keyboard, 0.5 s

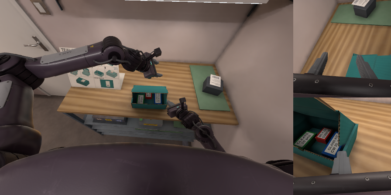R 146 593 330, -33 53 79, 92 -1 39, 0. L 65 395 431, 59 65 48, 25 42 -87, 64. Base. Head 3 58. Camera 692, 0 85 53, 100 0 0

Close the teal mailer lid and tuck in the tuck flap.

R> a10 f13 w22 k1 j1 L> a4 f54 s57
